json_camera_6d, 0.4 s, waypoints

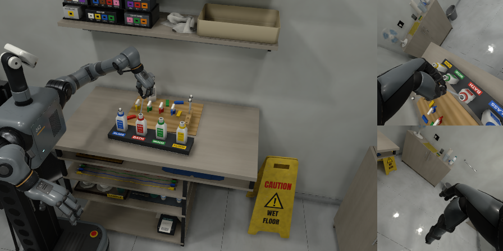R -399 264 1015, -4 79 61, 99 13 -11, 96, tips 17 -13 122, 29 106 123, 6 107 125, -18 107 121. L -231 -157 1687, -18 63 76, -87 -46 17, 2, tips 17 -35 124, 24 -54 124, 6 -53 125, -14 -43 56. Base. Camera 2051, 4 -79 -61
{"right": {"position": [-0.399, 0.264, 1.015], "rotation": [0.162, -0.595, 0.787, 0.986, 0.128, -0.106], "gripper": 0.096, "thumb": [0.017, -0.013, 0.122], "index": [0.029, 0.106, 0.123], "middle": [0.006, 0.107, 0.125], "ring": [-0.018, 0.107, 0.121]}, "left": {"position": [-0.231, -0.157, 1.687], "rotation": [-0.453, 0.632, -0.629, -0.873, -0.458, 0.168], "gripper": 0.002, "thumb": [0.017, -0.035, 0.124], "index": [0.024, -0.054, 0.124], "middle": [0.006, -0.053, 0.125], "ring": [-0.014, -0.043, 0.056]}, "base": [0.000, 0.000, 0.000]}

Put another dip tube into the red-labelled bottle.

{"right": {"position": [-0.399, 0.264, 1.016], "rotation": [0.162, -0.595, 0.787, 0.986, 0.128, -0.106], "gripper": 0.096, "thumb": [0.017, -0.013, 0.122], "index": [0.029, 0.106, 0.124], "middle": [0.006, 0.107, 0.125], "ring": [-0.018, 0.107, 0.121]}, "left": {"position": [-0.262, -0.121, 1.750], "rotation": [-0.434, 0.585, -0.685, -0.901, -0.297, 0.317], "gripper": 0.000, "thumb": [0.016, -0.045, 0.121], "index": [0.024, -0.051, 0.123], "middle": [0.006, -0.046, 0.122], "ring": [-0.013, -0.042, 0.057]}, "base": [0.000, 0.000, 0.000]}
